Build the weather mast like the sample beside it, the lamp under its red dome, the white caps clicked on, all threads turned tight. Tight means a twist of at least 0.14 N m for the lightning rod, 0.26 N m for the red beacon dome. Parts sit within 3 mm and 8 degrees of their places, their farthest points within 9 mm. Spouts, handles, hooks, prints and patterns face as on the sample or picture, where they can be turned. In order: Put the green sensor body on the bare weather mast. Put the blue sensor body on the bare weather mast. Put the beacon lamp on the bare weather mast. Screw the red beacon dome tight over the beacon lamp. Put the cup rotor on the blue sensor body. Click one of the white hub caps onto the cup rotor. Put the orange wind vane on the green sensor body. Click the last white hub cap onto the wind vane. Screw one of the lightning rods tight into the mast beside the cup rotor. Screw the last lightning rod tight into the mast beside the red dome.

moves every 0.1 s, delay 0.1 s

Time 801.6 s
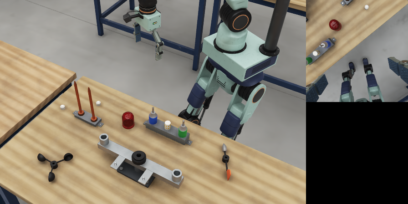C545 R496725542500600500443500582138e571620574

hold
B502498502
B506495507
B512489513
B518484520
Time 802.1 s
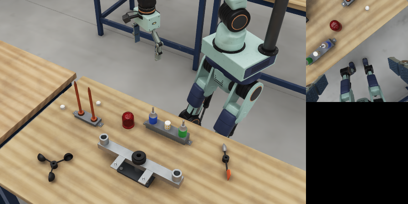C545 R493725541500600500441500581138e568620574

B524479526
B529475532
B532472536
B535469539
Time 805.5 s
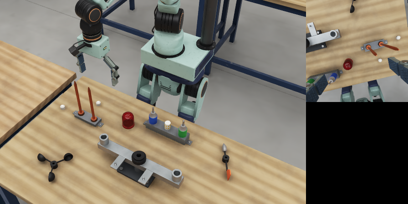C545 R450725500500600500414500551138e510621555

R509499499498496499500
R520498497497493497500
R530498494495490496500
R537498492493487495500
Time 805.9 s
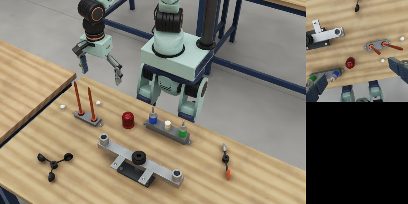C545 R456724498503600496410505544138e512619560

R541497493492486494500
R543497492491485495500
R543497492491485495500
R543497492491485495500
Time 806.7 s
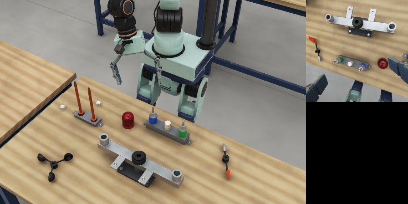C545 R493722491522594474402522498138e515618581

R542497492489486497500
R540497493489487497500
R535497493490489498500
R526498495493492499500
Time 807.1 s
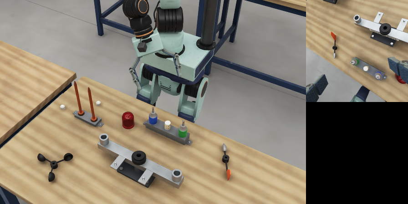C545 R511721487531588465406523475138e514619588

R516499497495495499500
R508499499
R502499500499499499500
R500500500
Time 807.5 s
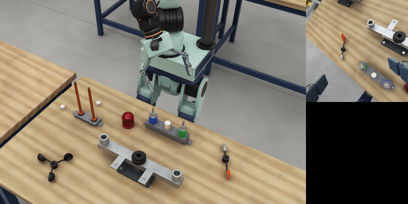C545 R517720486534586461408522467138e514620589

hold
hold
Re494501502
Re488502504
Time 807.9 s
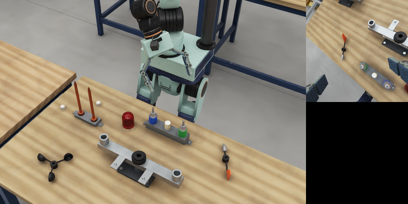C545 R517720486534586462408522467138e513620589

Re484502505
Re483503505
Re482503505
Re481504505
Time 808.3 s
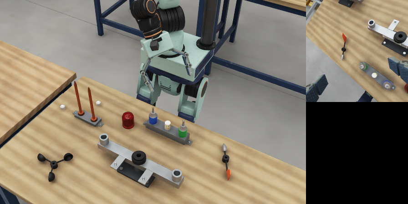C545 R517720486534586461408522467138e505621591

Re480505505
Re479506504
R500500500e479506504
Re478507504
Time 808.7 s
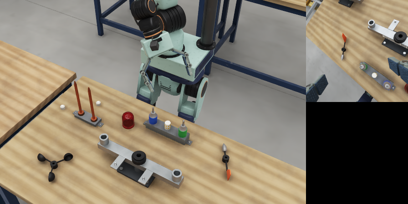C545 R517720486534586461408522467138e496623593

Re477508503
Re476509503
Re475510502
Re475511501
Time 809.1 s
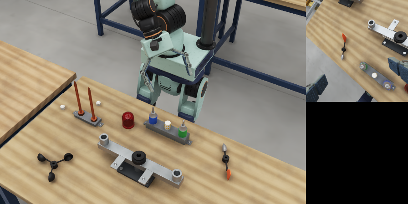C545 R517720486534586461408522467138e485627595

Re476511501
Re476513500
R499501500e475514499
Re474515499
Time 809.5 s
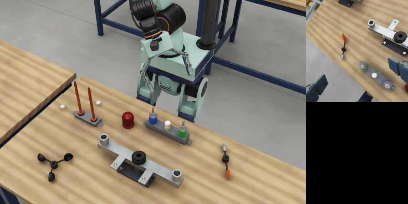C545 R517720486534586461408522467138e475633595

Re474516498
Re475517497
Re475518496
Re475520495
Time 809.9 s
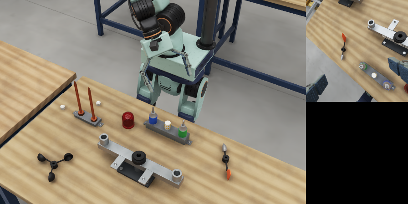C545 R517720486534586461408522467138e463641593

Re475521494
Re474523492
Re474525491
R499500500e475527489
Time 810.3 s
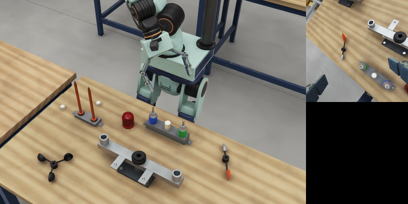C545 R517720486534586462408522467138e452651590

Re476528488
Re477529486
Re478532483
R500500499e479534481
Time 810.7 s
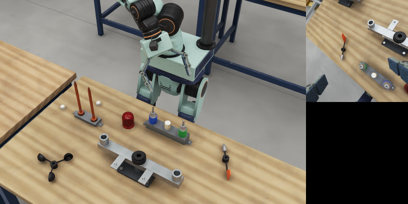C545 R517720486535586462408522467138e441664584

R501502499500500501460e486524482
R503505499501500502460e496506486
R508512499504500504460e505489483
R513521498506500506460e512478473
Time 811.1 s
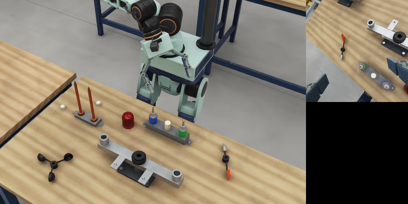C545 R518722486533587463408521467124e439668577

R516527496508500508460e516472464
R518531496510499509460e522469455
R519534497510499510465e527471450
R519534497510499510500e530476448
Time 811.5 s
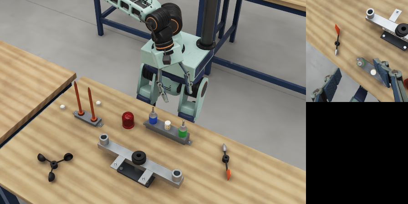C545 R525734484522594476406514469067e448656558

R518534498510499509500e532483448
R517534497510499509500e534490447
R515533498510500509500e532498449
R512531498509500509500e523508453
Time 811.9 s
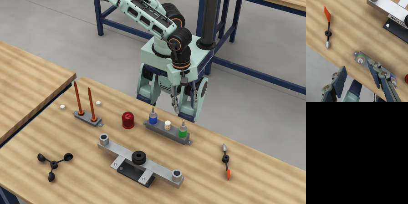C545 R533750483508599491405505469054e462651535

R507526499506499506500e515513464
R503518500e506509482
R500510501
R500504501500500500500
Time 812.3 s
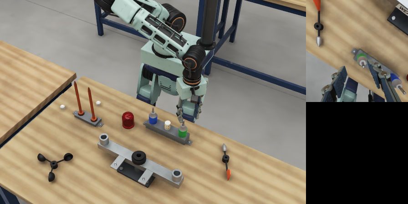C545 R536760482500600499405500469054e466655524

hold
hold
hold
R498502500500500500493
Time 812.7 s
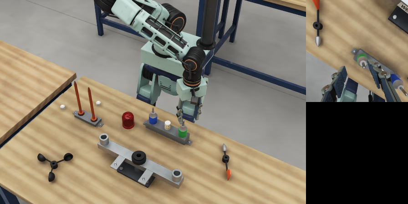C545 R536760482500600499405500469054e466655524

R496506500
R491512501
R487517501500500501500
R491524500
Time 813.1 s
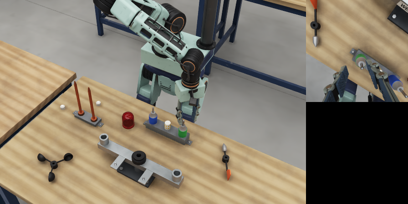C545 R533764482500600499405500469047e464657524

R498529500
R501530500
R501526501500500500500
R500519501
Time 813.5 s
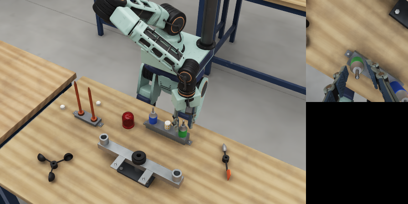C545 R531776482499600499405499469047e465662518

R500511500
R501505500
R500501500
hold
